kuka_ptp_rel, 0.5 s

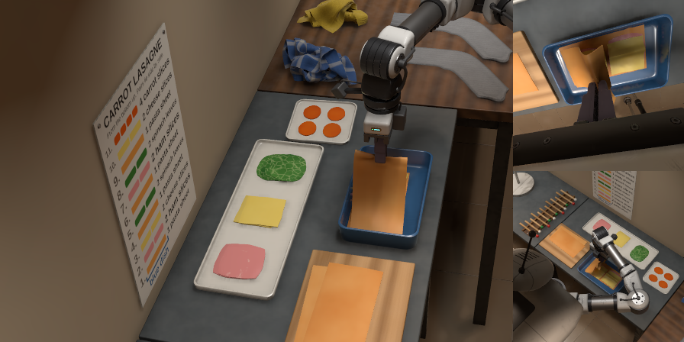R joints 57 94 -83 128 -83 93 -109, 610 46 949, 0 -1 -100, 0 -100 1, 3. Torso joints 641. Base. Camera 403 1285 1980, 27 -72 -64, -96 -28 -9

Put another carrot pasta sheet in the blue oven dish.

PTP_REL {A1 11.44, A2 -4.55, A3 -8.97, A4 0.56, A5 -9.32, A6 -4.16, A7 -11.15}
GRIP(0.0)
